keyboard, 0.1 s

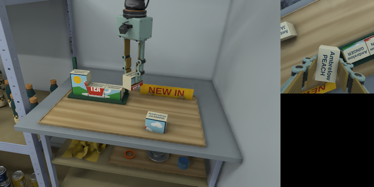R -13 352 811, 1 100 0, -76 1 65, 49. Camera 520, 2 48 88, 100 -5 0

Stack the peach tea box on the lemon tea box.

> a21 w6 e7 x1
